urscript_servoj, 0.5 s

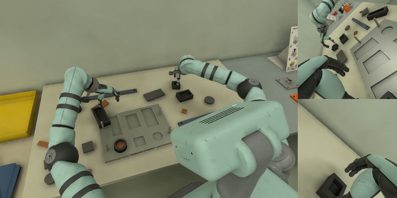R joints 89 62 -70 73 84 -82 85, 699 -326 918, 0 0 -100, 91 -42 0, 57, tips 13 4 104, 18 74 105, 3 74 105. L joints 91 39 -42 56 133 -106 -18, 635 101 988, 0 0 -100, -4 100 0, 68, tips 13 1 105, 18 -80 106, 3 -79 105. Torso joints 171. Base. Camera 76 205 1583, 60 -34 -72, -46 -89 3
servoj([1.5571, 1.0828, -1.2272, 1.2785, 1.4633, -1.4241, 1.4837]) # right
rq_move(74) # right
set_thumb([0.013, 0.004, 0.104]) # right
set_index([0.018, 0.074, 0.105]) # right
set_middle([0.003, 0.074, 0.105]) # right
servoj([1.5836, 0.6745, -0.7261, 0.9740, 2.3269, -1.8554, -0.3219]) # left
rq_move(41) # left
set_thumb([0.013, 0.001, 0.105]) # left
set_index([0.018, -0.080, 0.106]) # left
set_middle([0.003, -0.079, 0.105]) # left
set_torso([0.171])
set_base([0.000, 0.000, 0.0000])

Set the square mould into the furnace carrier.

rq_move(75) # right
servoj([1.5818, 0.6959, -0.7034, 0.8437, 2.3252, -1.8920, -0.4085]) # left
set_base([0.000, 0.000, 0.0005])
